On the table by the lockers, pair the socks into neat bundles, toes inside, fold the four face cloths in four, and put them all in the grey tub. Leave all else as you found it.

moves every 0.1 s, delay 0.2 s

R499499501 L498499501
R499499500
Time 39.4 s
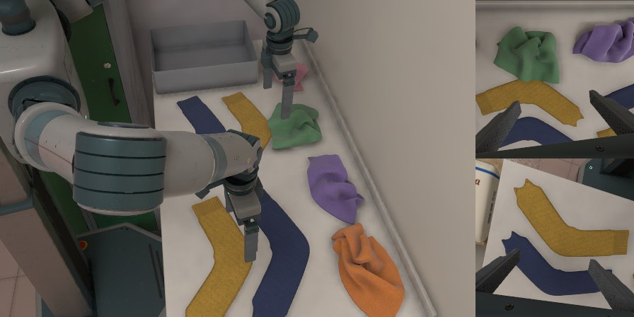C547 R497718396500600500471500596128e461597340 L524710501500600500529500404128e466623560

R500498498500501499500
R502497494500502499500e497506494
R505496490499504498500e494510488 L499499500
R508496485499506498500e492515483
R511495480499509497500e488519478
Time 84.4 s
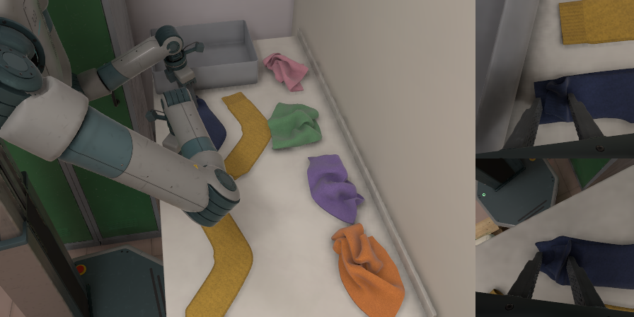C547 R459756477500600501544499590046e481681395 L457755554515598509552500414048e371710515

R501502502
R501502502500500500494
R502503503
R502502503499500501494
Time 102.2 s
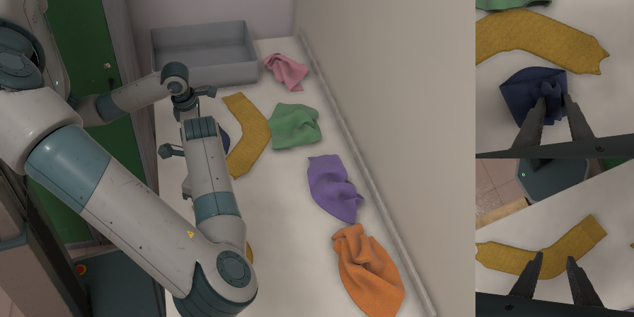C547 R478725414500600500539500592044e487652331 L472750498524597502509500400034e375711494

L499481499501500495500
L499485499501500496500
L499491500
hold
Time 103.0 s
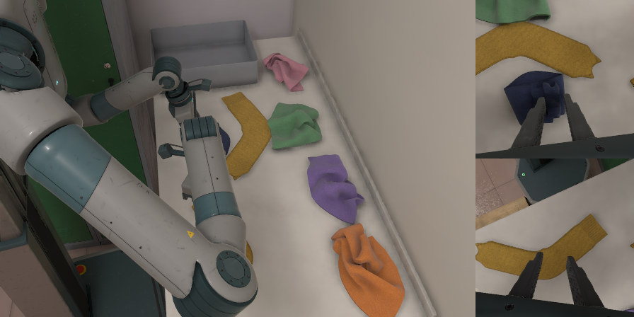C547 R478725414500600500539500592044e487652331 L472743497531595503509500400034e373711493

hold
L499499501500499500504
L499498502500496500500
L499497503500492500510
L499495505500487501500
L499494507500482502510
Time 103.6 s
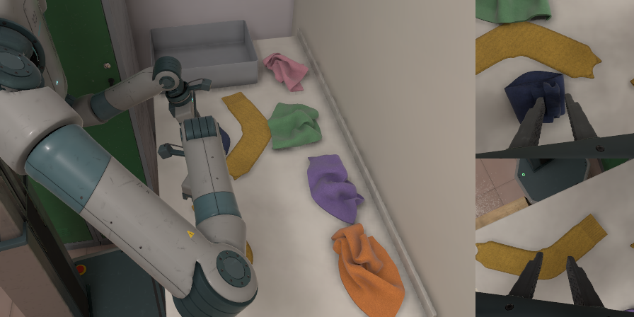C547 R478725414500600500539500592044e487652331 L472743497531595503510500400038e373711492

L499493508500479502500
L499493508500477502510
L499494508499477502500e516497487
L499494508499477502509e516498497
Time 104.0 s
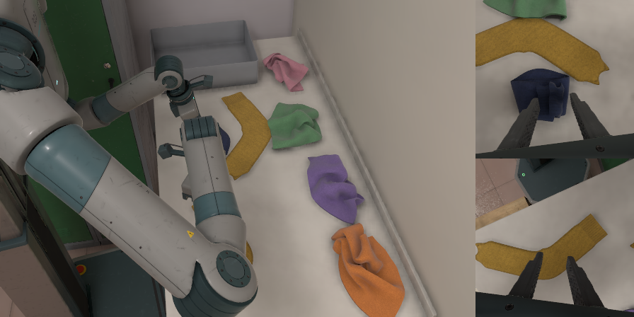C547 R478725414500600500539500592044e487652331 L472742499528596508527500404058e376711487

L499495508499477502500e516499506
L499496507499477502510e516500509
L499497507498477502500e516499508
L499497507498478502509e517498502
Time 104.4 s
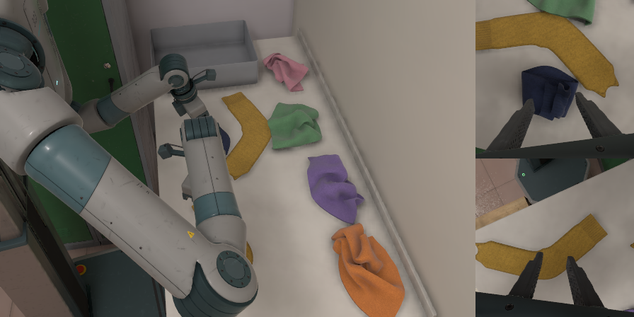C547 R478725414500600500539500592044e487652331 L473740501522596515555501416087e381710484

L499497506497478502500e516498501
L499498505497478502506e516499503
L499498505497478501500e515499507
L498499505496478501503e514499508
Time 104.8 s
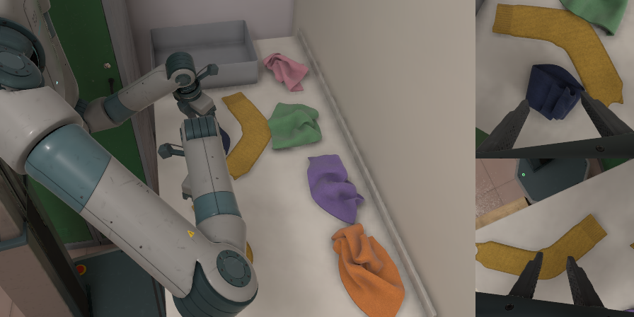C547 R478725414500600500539500592044e487652331 L473739503515597517574500433102e386709485

L498500505496479501500e513498502
L498500503497485501500e510498499
hold
hold
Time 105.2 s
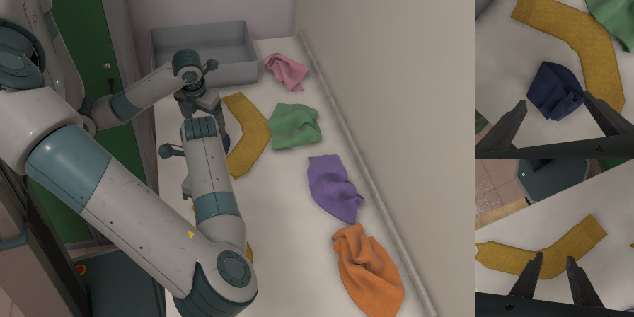C547 R478725414500600500539500592044e487652331 L473739505510598516589499453105e390709486

L499499501500499500500
hold
hold
hold
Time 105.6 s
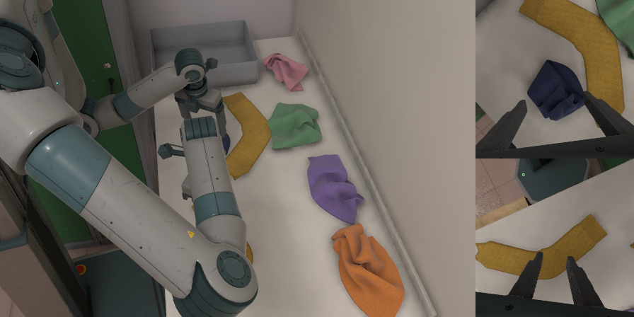C547 R478725414500600500539500592044e487652331 L473739505508598516591499457105e390709486

L499500501498496498512e500500504
L500500502496492497513
L500500504494487495500e498501504
L501500505492483493500e497501499
L501500506491482493500e496501502
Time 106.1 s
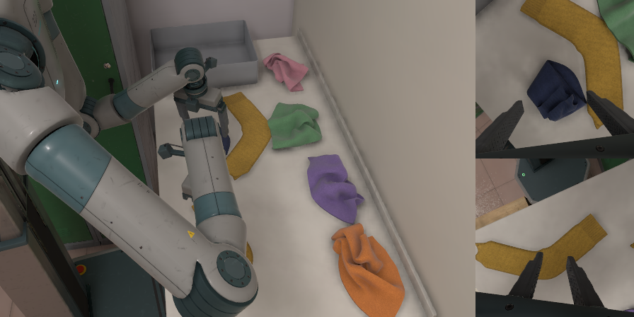C547 R478725414500600500539500592044e487652331 L473739505509598515592497461118e390709486

L501500506491482493503e496501503
L501500505491483494500e498500502
L500501505491484495500e498501503
L500501505492485496500
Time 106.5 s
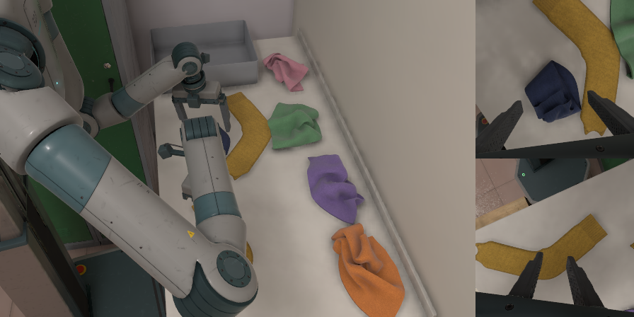C547 R478725414500600500539500592044e487652331 L474739507515599507598487483121e388709487

L500501504492486497503
L501502504493488498500e502499498
L501502503493489498500e501500502
L500503503494491499500
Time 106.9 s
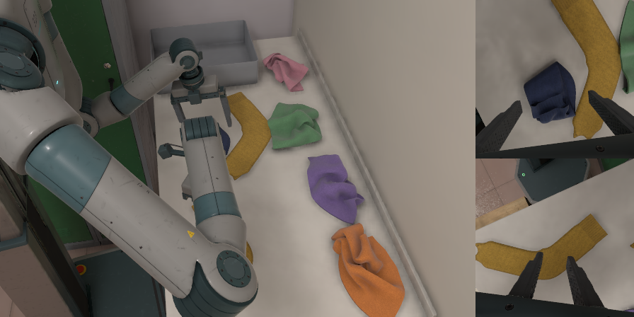C547 R478725414500600500539500592044e487652331 L474740508518598500598482501124e388709486

L500503503494492499503
L500504502494494499500e502500503
L500504502495495499500e500500507
L499504502495497500500
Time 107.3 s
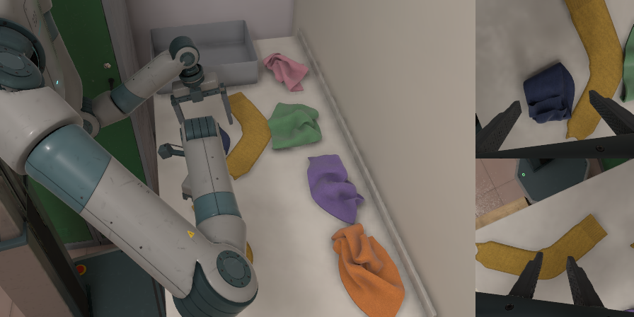C547 R478725414500600500539500592044e487652331 L474741509519598495598482512127e388709486

L499506501495498501500
L499511501496500505500
L499518501497501508500
L499522501497502511500
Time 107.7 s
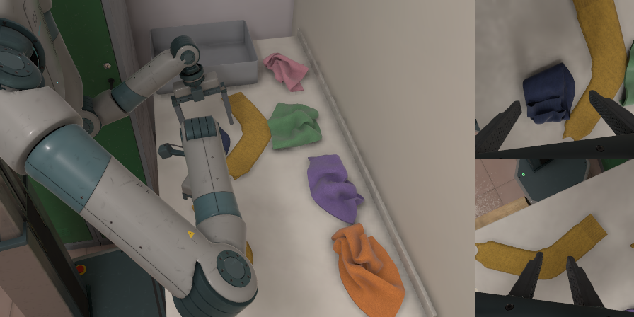C547 R478725414500600500539500592044e487652331 L475743509519598490597483518127e389709488

L499524501498502511500
L498521501498501509500
L498516501499501506500
L498510500
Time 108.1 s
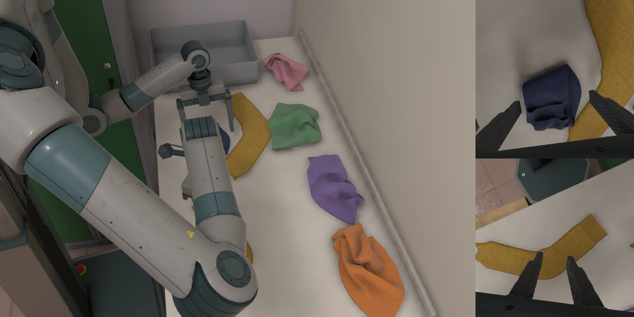C547 R478725414500600500539500592044e487652331 L475750509508599487598494516127e393709490

L499504500500500502500
L499501500
L499500500500500500500
L499500501
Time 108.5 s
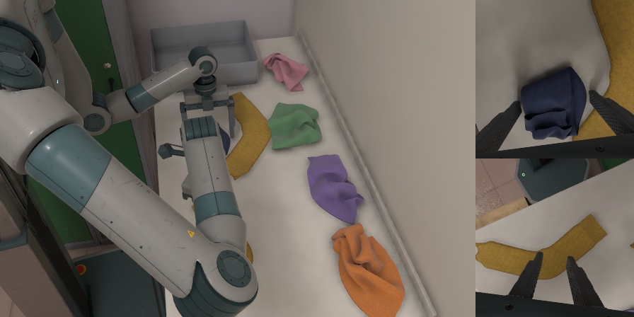C547 R478725414500600500539500592044e487652331 L475754509502599486599500516127e395708491

hold
L499500500
L499502499
L500504497500500500495
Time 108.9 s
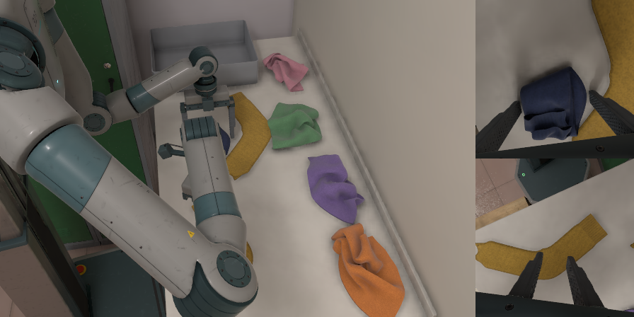C547 R478725414500600500539500592044e487652331 L475754509502599486599500516127e395708491

L500505497
L499504497
hold
hold
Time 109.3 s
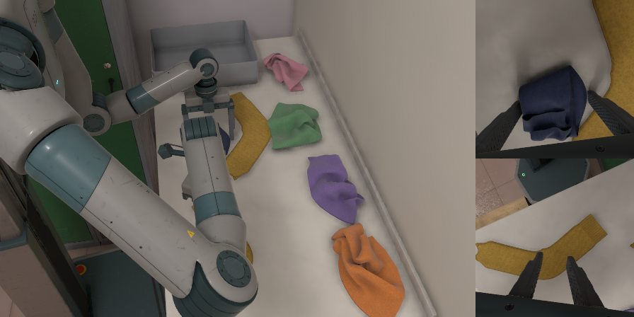C547 R478725414500600500539500592044e487652331 L475756508502599486599500516122e395708490

hold
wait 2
L499499500500500500497
L499499500500500500496
hold
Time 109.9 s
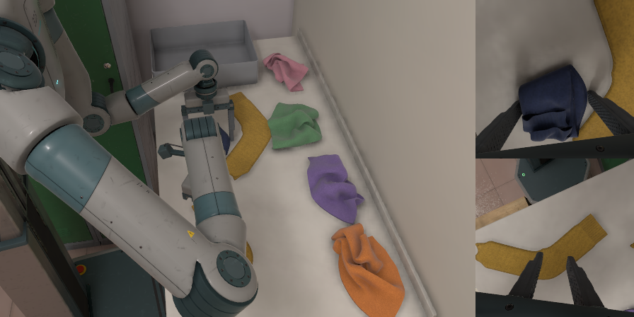C547 R478725414500600500539500592044e487652331 L475756508502599486599500516122e395708490

L499500501500500500497
hold
L499500501500500500497
hold
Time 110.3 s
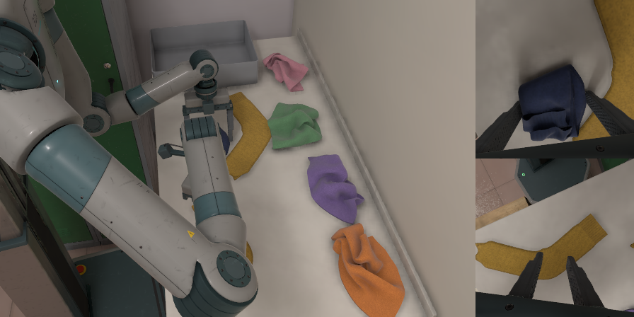C547 R478725414500600500539500592044e487652331 L475756508502599486599500516115e395708490

hold
L499499501500500500497
hold
L499499500500500500497
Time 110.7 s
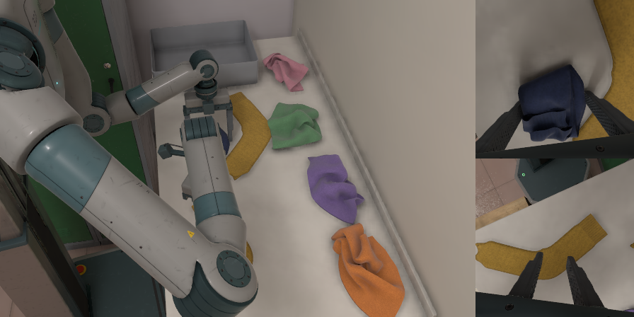C547 R478725414500600500539500592044e487652331 L475756508502599486599500516112e395708490

hold
L499499500499500500497
hold
L499500501500500500497
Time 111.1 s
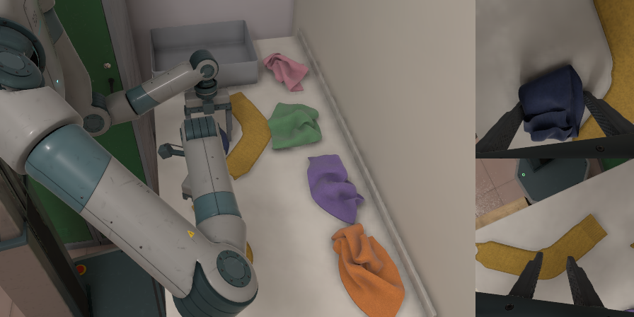C547 R478725414500600500539500592044e487652331 L475756508502599487599500516106e395708490

hold
L499500501500500500497
hold
L498499500500500500497
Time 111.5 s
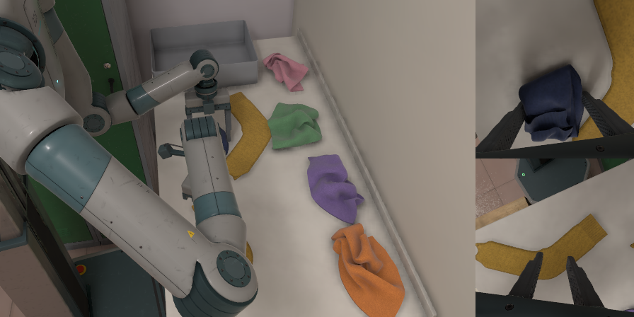C547 R478725414500600500539500592044e487652331 L475756508502599486599500516100e395708490

hold
L499499500500500500497
hold
L499500501500500500497
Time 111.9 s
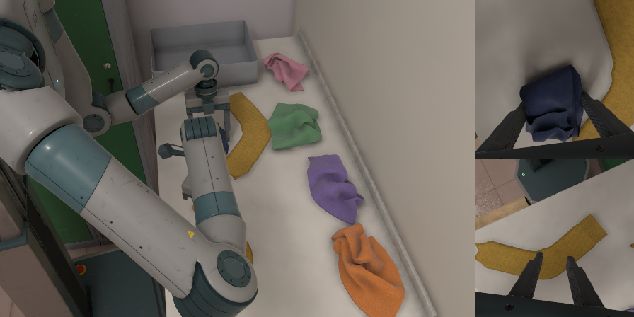C547 R478725414500600500539500592044e487652331 L475756508502599486599500516094e395708490

hold
L499500501500500500497
hold
L499499500500500499497
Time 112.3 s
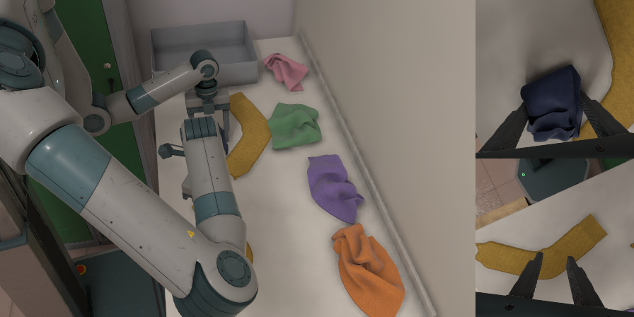C547 R478725414500600500539500592044e487652331 L475756508502599486599500516085e395708490

hold
hold
hold
L499499501500500500497
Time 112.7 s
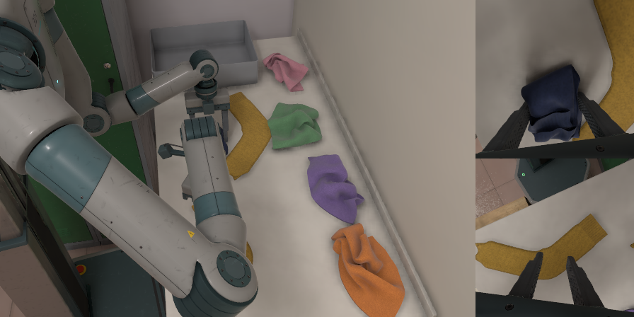C547 R478725414500600500539500592044e487652331 L475756508502599486599500516082e395708490

L499499501500500500496
hold
L499500501500500500497
hold
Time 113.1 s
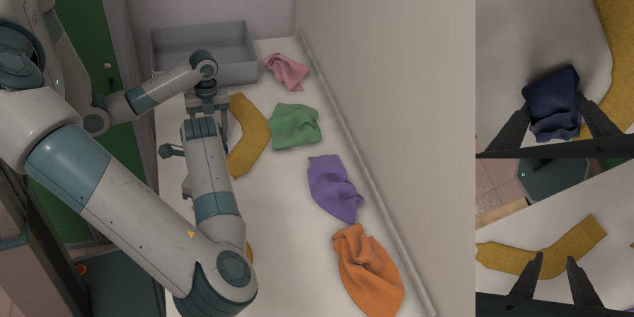C547 R478725414500600500539500592044e487652331 L475756508503599486599500516078e395708490

L499500500500500500497
hold
L498499500
hold
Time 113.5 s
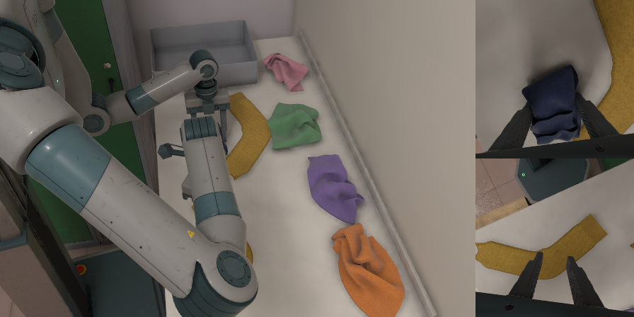C547 R478725414500600500539500592044e487652331 L475756508502599487599500516072e395708490

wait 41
L499499501499500500497
L499499501499500500508
hold
L499500500500500500497
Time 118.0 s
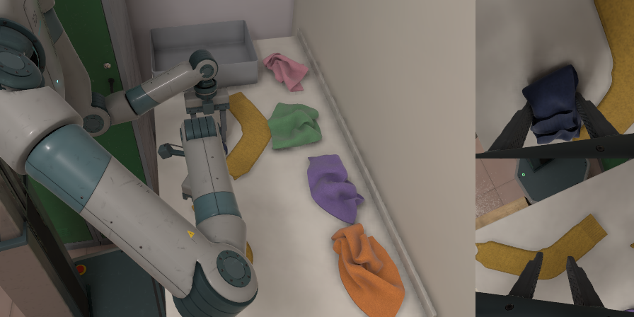C547 R478725414500600500539500592044e487652331 L475756508502599486599500516070e395708490

hold
L499500500500500500497
hold
L499499501500500500497
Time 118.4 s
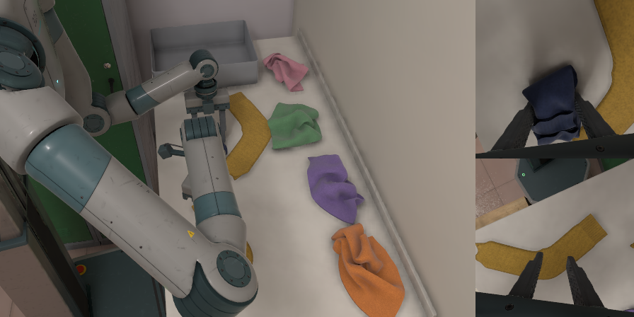C547 R478725414500600500539500592044e487652331 L475756508502599486599500516064e395708490

hold
hold
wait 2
L499499500500500500497
hold
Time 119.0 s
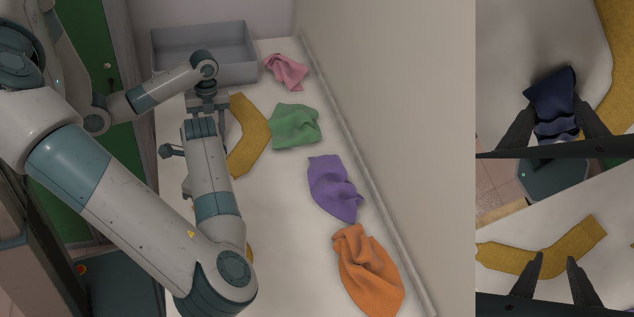C547 R478725414500600500539500592044e487652331 L475756508502599486599500516061e395708490

L499500500500500500497
hold
L499500501500500500497
hold
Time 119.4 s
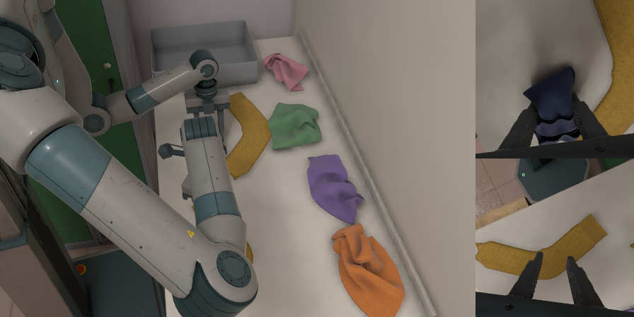C547 R478725414500600500539500592044e487652331 L475756508502599486599500516056e395708490

L499499501500500500497
hold
L498499500500500500497
hold
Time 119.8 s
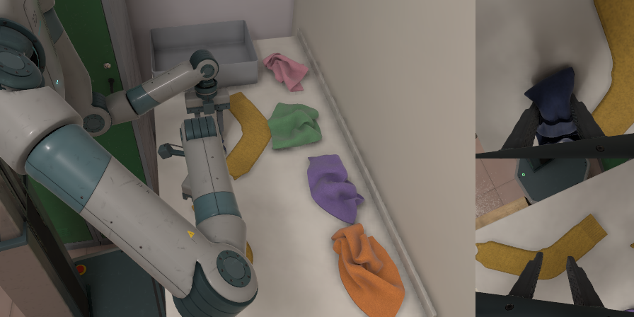C547 R478725414500600500539500592044e487652331 L475756508502599486599500516050e395708490

L499500500500500500497
hold
L499500501500500500497
hold
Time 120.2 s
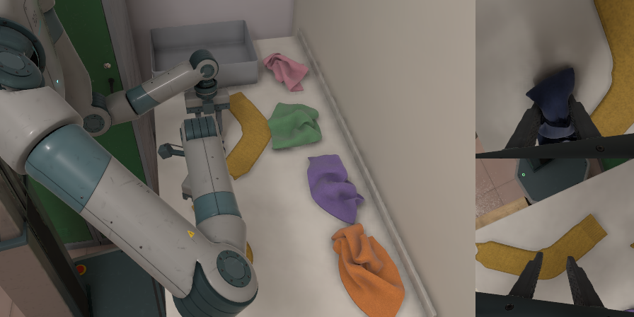C547 R478725414500600500539500592044e487652331 L475756508502599486599500516045e395708490

L499499501500500499497
hold
L499499500500500500497
hold
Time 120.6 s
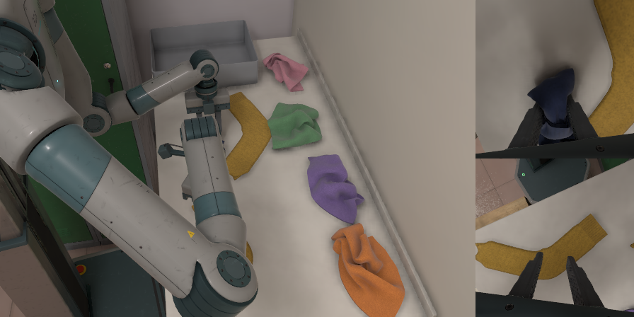C547 R478725414500600500539500592044e487652331 L475756508502599486599500516039e395708490

L499500500500500500497
hold
hold
hold
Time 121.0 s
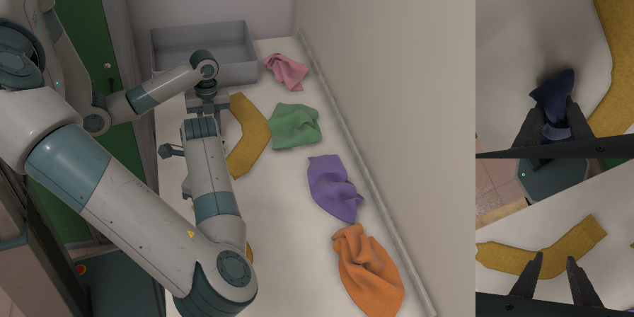C547 R478725414500600500539500592044e487652331 L475756508502599486599500516034e395708490

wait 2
L499493502501500498500
L499485504504501496500
L500475507506502493500e491502503
L500467509509503491500e489503505
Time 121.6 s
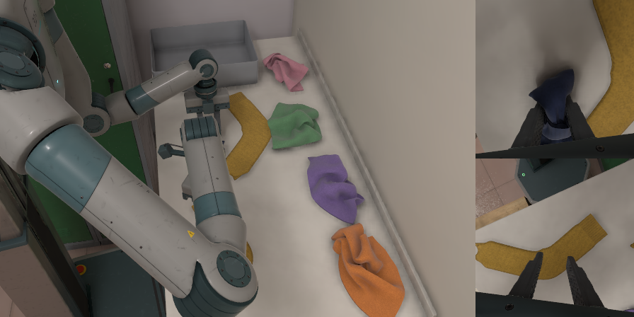C547 R478725414500600500539500592044e487652331 L475755508503599487599499516034e395708490

L501463512510505489500
L501462513510507489500
L501463515510509489500
L501464517510511489500
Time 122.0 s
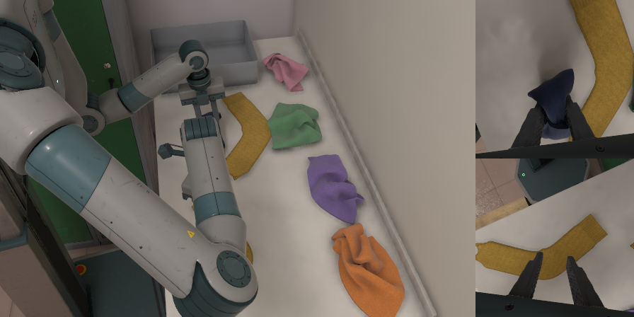C547 R478725414500600500539500592044e487652331 L476743512515599498598485510034e390710492

L501465519510513488500
L501466521509515488500
L500469521509516489500
L500474519508516491500
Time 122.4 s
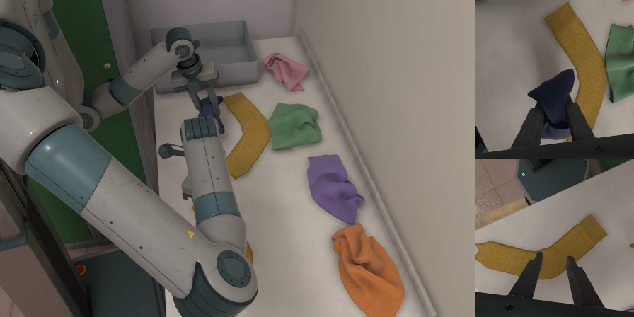C547 R478725414500600500539500592044e487652331 L477733517527596505596473496034e387710496

L499480515507514493500
L499485512505511495500
L499490507
L499495504501503498500
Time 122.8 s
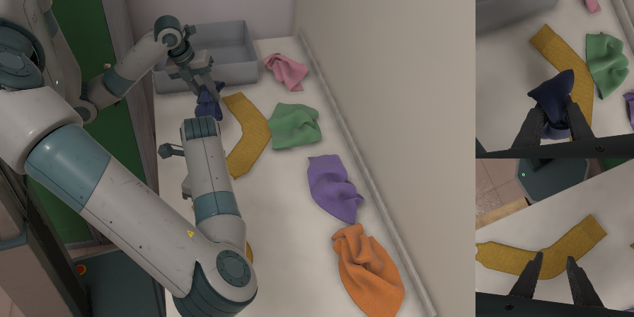C547 R478725414500600500539500592044e487652331 L477725523538592507591465477034e383711505

hold
hold
hold
hold
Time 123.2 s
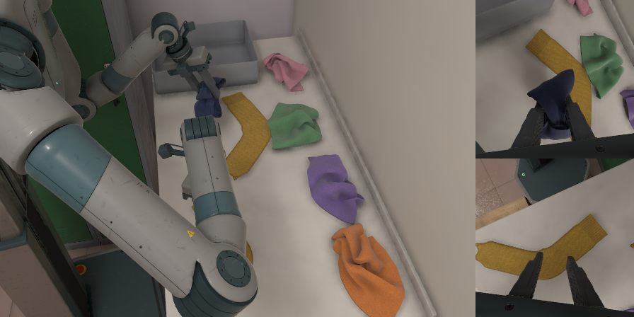C547 R478725414500600500539500592044e487652331 L477723524540591507589463473034e382711508

hold
L499499500500500500497
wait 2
L499499500500500500497
Le500499504
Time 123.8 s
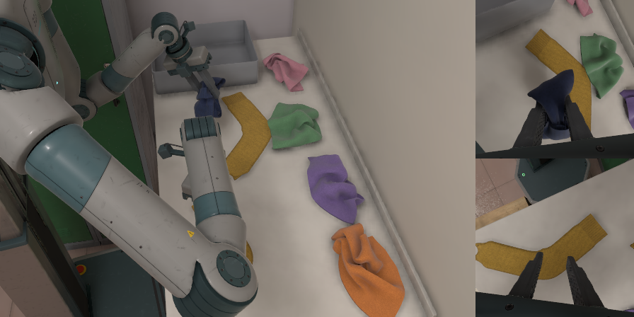C547 R478725414500600500539500592044e487652331 L477723524540591507589463473032e382711508

L499499501500500500497
hold
hold
hold
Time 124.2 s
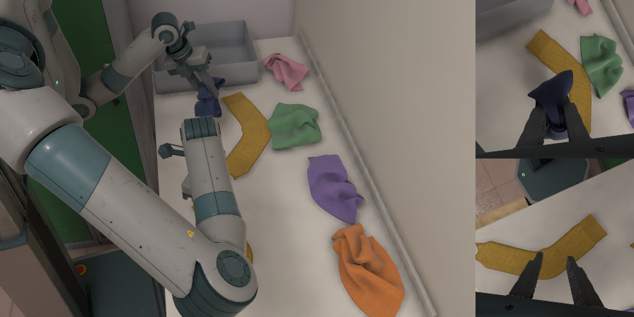C547 R478725414500600500539500592044e487652331 L477723524540591507589463473027e381710509

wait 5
L499499502
L500498509501499500500e507500500
L503495520501497501500e515499500
L505491534502495502500e524497501
R499499500 L505488548503493503500e532495502
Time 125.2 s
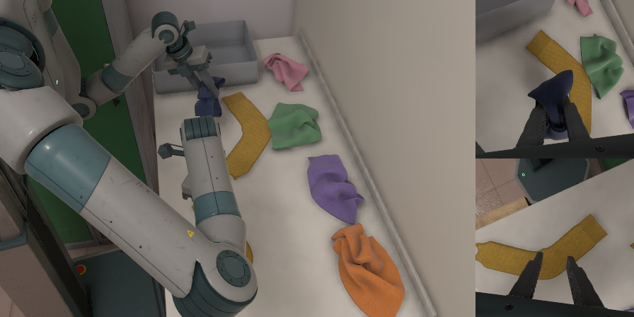C547 R478725414500600500539500592044e487652331 L477723525540591508589463473027e382710509

L504485562504491504500e539493504
L499483573505489505500e544491505
L493482581506488506500e548489505
L484483585507487507500e548487505
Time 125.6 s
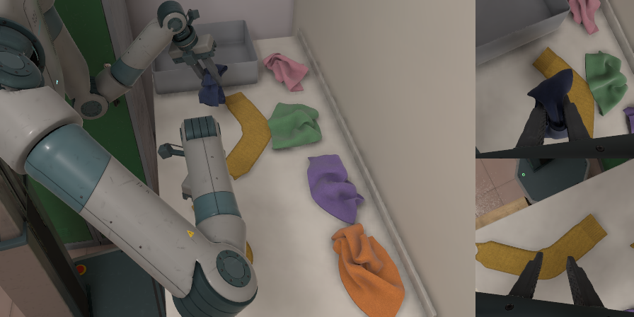C547 R478725414500600500539500592044e487652331 L480719542536592514592467479027e394708510

L474486586507486508500e546486504
L465490581507486509500e542485501
L457496573507486509500e537486497
L452502562507487510500e531488492
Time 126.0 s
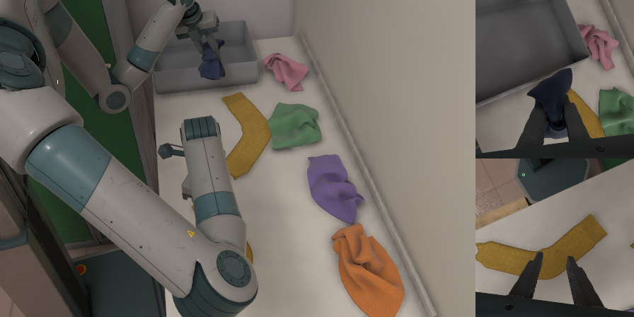C547 R478725414500600500539500592044e487652330 L477714566528593523596474489027e406705510

L451507550506489509500e526490488
L453511537505491509500e521492484
L458513526505493508500e517493482
L465513516504494507500e513495482
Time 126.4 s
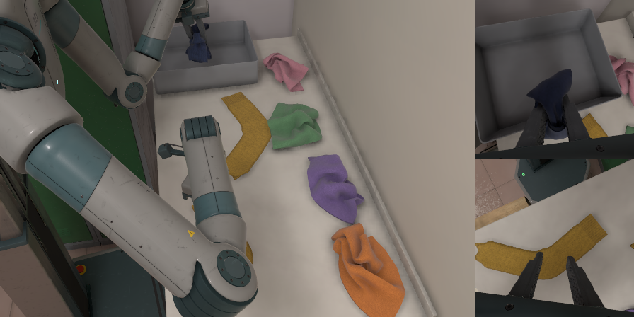C547 R478725414500600500539500592044e487652330 L462715590514593533599484503027e419700507

L473510510503496505500e509497485
L483506505e506498490
L491502503502499502500
hold
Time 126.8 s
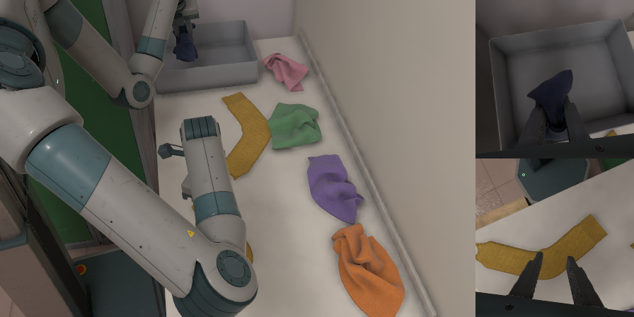C547 R478725414500600500539500592044e486652330 L453719596506593537599490508027e421699503

hold
L498500500
hold
hold
